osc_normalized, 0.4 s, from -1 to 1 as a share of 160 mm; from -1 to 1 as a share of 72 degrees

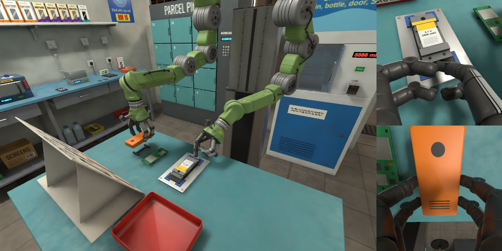R 561 -265 927, 0 1 -100, 1 -100 -1, 52, tips 18 -34 146, 18 34 146, -18 34 146, -18 -34 146. L 507 9 892, 77 -27 -57, -33 -94 0, 0, tips 0 0 147, 18 -11 108, -18 -11 108, -18 11 109. Base. Camera 991 345 1357, -69 -54 -48, -59 81 -5

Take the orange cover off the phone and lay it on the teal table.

[-0.009, -0.494, -0.099, 0.000, 0.000, 0.000, 0.41, 0.000, 0.000, 0.000, 0.000, 0.000, 0.000, 0.000, 0.000, 0.000, 0.000, 0.000, 0.000, -0.001, -0.003, 0.001, 0.000, 0.000, 0.000, 1.00, 0.000, 0.000, 0.000, 0.000, 0.000, 0.000, 0.000, 0.000, 0.000, 0.000, 0.000, 0.000, 0.000, 0.000, 0.000]
